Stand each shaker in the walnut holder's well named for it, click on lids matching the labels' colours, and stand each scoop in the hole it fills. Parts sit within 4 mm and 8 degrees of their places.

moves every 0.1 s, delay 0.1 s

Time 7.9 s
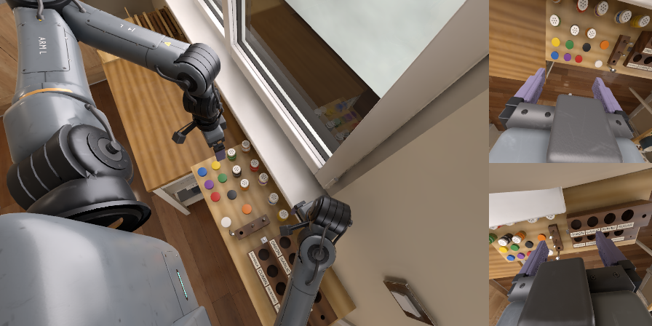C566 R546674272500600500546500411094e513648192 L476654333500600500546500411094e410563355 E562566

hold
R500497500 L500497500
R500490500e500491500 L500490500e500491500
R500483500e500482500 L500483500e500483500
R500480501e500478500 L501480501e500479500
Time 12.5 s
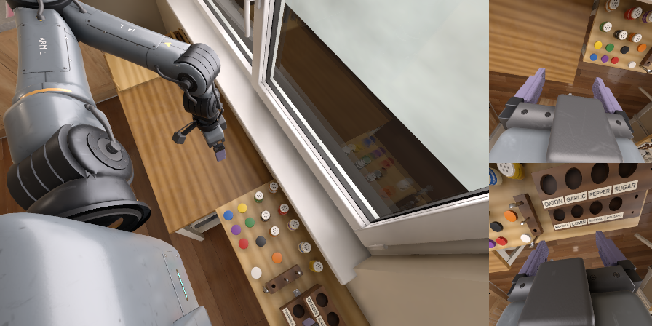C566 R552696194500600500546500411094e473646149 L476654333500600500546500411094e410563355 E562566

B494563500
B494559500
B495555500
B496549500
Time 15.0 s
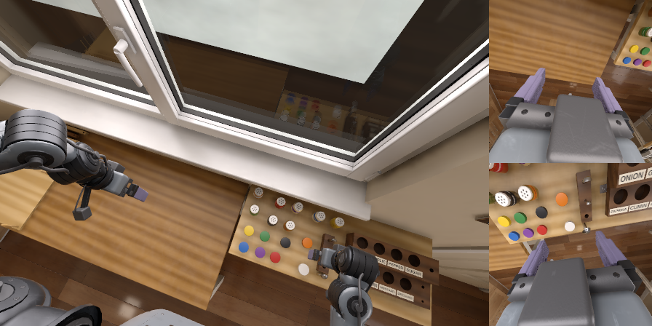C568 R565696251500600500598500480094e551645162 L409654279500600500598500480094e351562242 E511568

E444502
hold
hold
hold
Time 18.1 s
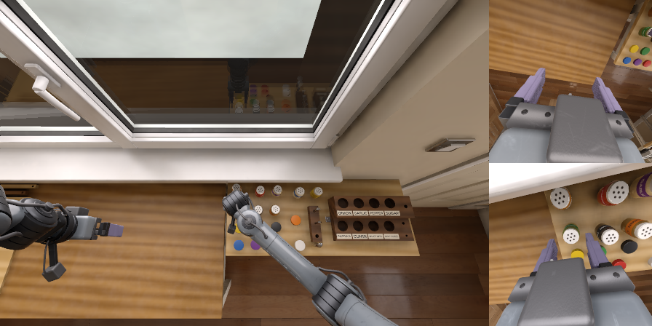C568 R493724292500599517600500499057e558650222 L403654261500600500600500499094e353562213 E500569

Re511498514
R500500500500500500500e509497515
Re507496516
Re506495518
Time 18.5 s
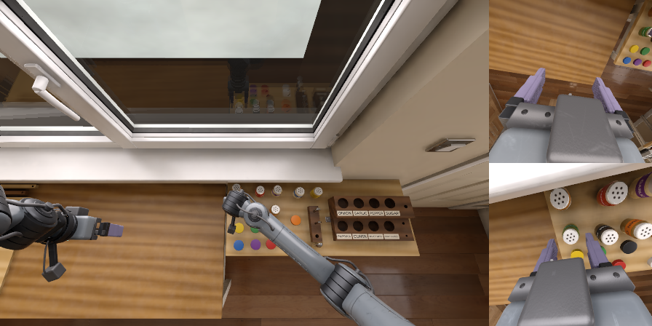C568 R493724292500598518600500499057e562649229 L403654261500600500600500499094e353562213 E500569

Re505494519
Re504493521
Re503491523
Re502489525
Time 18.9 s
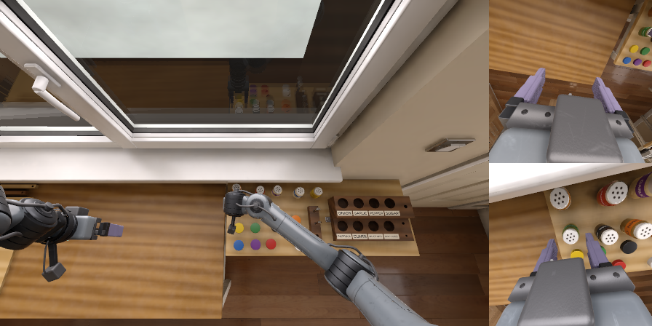C568 R493724292500598518600500500057e564646238 L403654261500600500600500499094e353562213 E500569

Re501488526
R499499501e500486528
Re499484529
Re499481530
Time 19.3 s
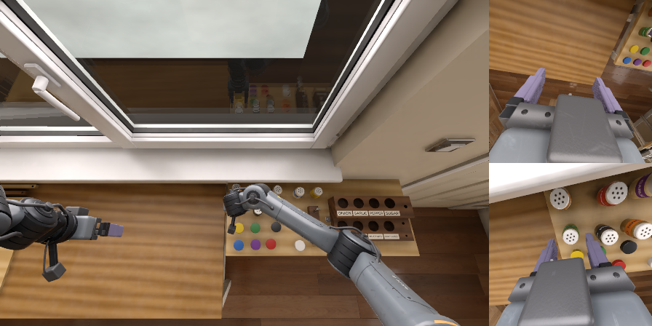C568 R493724292500598518600500500057e565641247 L403654261500600500600500499094e353562213 E500569

Re498479530
R500500500e496478529
Re494476529
Re492475528
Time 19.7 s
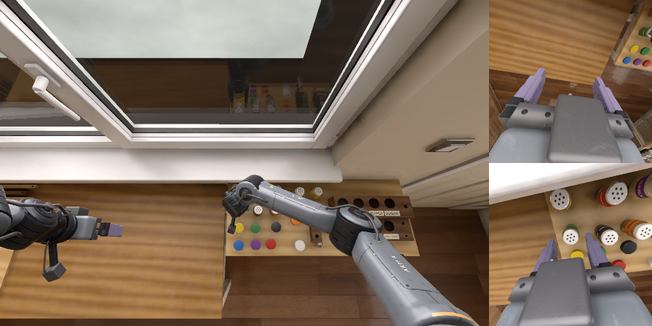C568 R493724292500598518600500499057e563630264 L403654261500600500600500499094e353562213 E500569

Re489473526
Re488473523
R500500500
Re497494505
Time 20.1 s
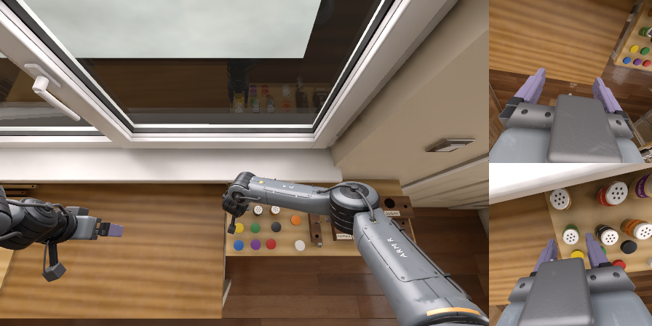C568 R493724292500598518600500499057e559620273 L403654261500600500600500499094e353562213 E500569

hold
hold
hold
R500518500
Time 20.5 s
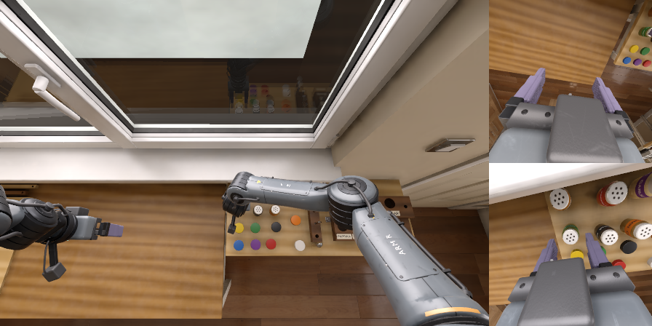C568 R493724292500598517600500499057e559619273 L403654261500600500600500499094e353562213 E500569

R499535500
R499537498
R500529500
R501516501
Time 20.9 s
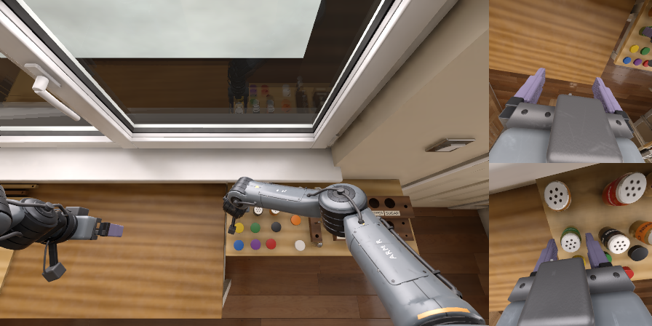C568 R493735292500599517600500499057e554624269 L403654261500600500600500499094e353562213 E500569

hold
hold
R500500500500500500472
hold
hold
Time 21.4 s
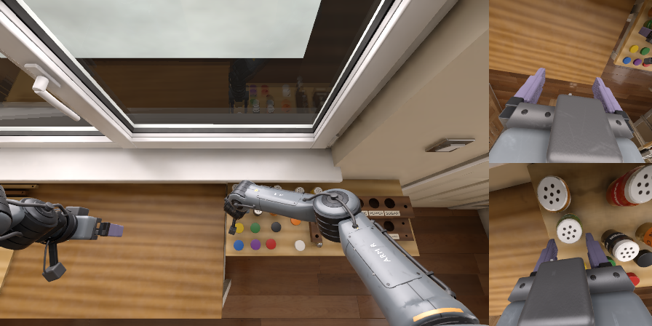C568 R493739292500599517600500499057e553625267 L403654261500600500600500499094e353562213 E500569

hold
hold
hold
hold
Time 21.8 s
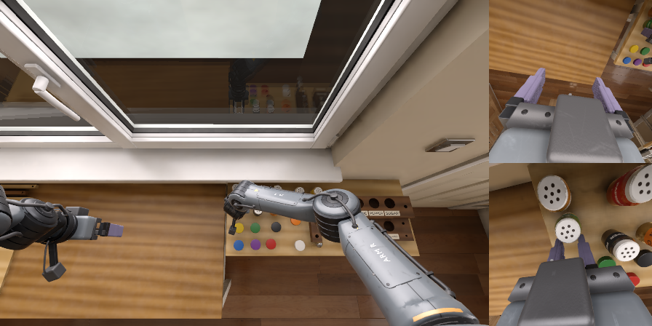C568 R493739292500599517600500499029e553625267 L403654261500600500600500499094e353562213 E500569

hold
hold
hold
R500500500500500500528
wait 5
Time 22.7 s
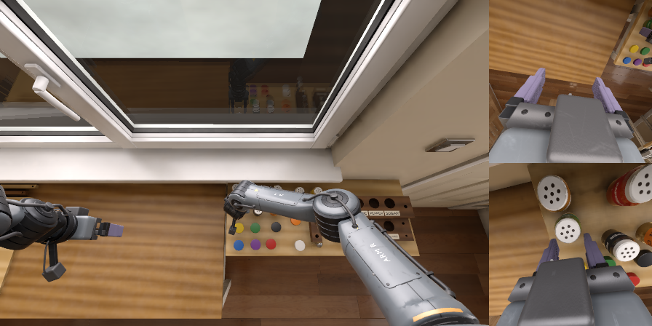C568 R493739292500599517600500499057e553625267 L403654261500600500600500499094e353562213 E500569

R500492500e503495506
R500478500e510490511
R501468501e514488512
R501466501e514487511
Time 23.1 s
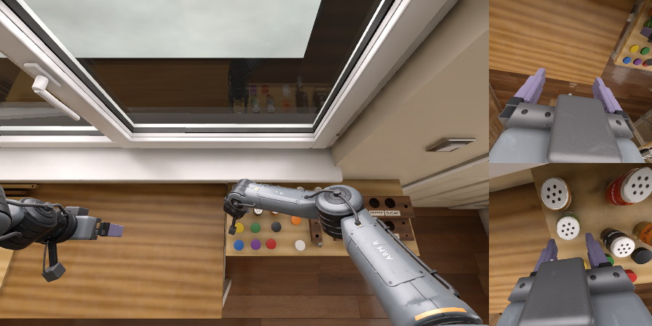C568 R493733292500598517600500499057e556622271 L403653261500600500600500499094e353562213 E500569

R500472500
R500480500
R500488500
R500494500
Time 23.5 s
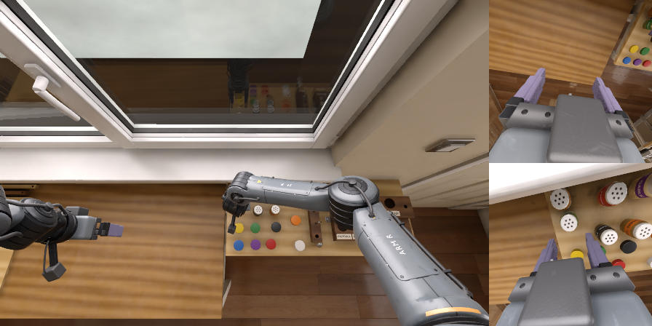C568 R493722292500598517600500499057e560619273 L403654261500600500600500499094e353562213 E500569

R500497500
hold
hold
hold
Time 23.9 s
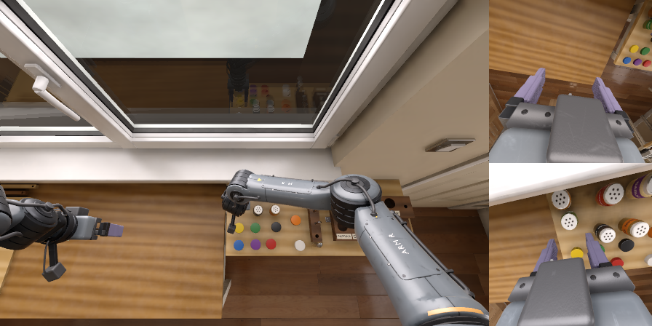C568 R493721292500599517600500499057e560619274 L403654261500600500600500499094e353562213 E500569

R500499499493500500500
R500499498487500500500
R500504499488500500500
R499510498492500500500
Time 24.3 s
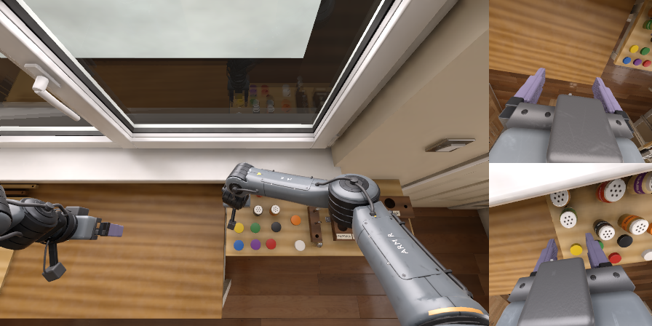C568 R493721291500600504600500499057e558618274 L403654261500600500600500499094e353562213 E500569

R499510499496500500500
R500506500
hold
R500501500
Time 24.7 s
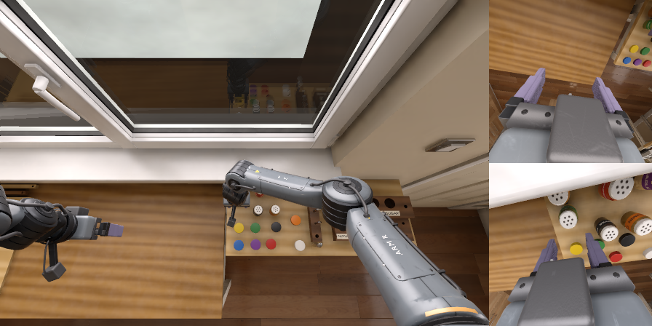C568 R493724291500600500600500499057e555619273 L403654261500600500600500499094e353562213 E500569

hold
hold
R501493512507500500500
R501488524514500500500e509491508
R501494522512500500500
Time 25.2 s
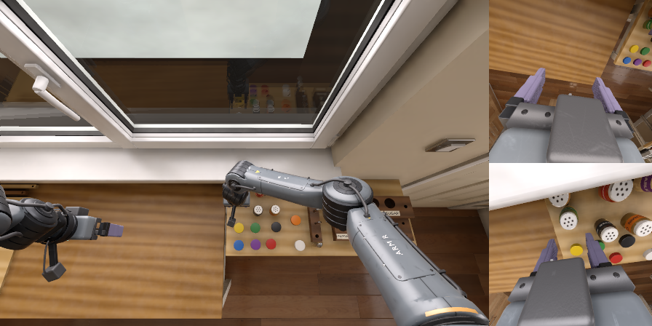C568 R493722295500600507600500499057e557617275 L403654261500600500600500499094e353562213 E500569

R500504513507499500500
R501507506
R500505502501500500500
R499503501
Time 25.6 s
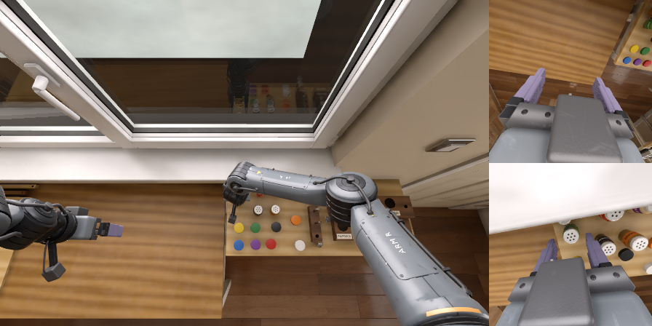C568 R493723300500599517600500500057e557617275 L403653261500600500600500499094e353562213 E500569

hold
hold
hold
R500518500
